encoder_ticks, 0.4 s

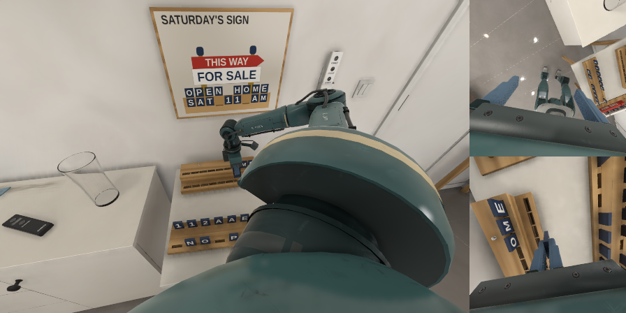R joints 68 87 -92 99 -99 73 -26, 335 -506 141, -10 -8 -99, -65 76 1, 7. L joints 145 37 -113 98 -46 98 -124, 383 163 541, 0 0 -100, 0 -100 0, 110. Torso joints 471. Base. Head -58 40. Camera 75 -72 648, 41 -65 -64, -85 -53 0
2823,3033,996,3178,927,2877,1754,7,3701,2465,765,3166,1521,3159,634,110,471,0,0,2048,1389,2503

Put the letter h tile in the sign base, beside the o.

2895,2870,944,2919,961,2903,1648,0,3701,2465,765,3167,1522,3159,635,110,471,0,0,2048,1390,2503
